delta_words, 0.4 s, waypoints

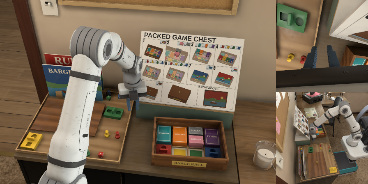R -26 906 989, 1 100 0, 99 -1 15, 23. Base. Camera 1007, 0 64 77, 100 0 0

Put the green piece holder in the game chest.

R left 90 down 17 away 56 cw 23 B500500500
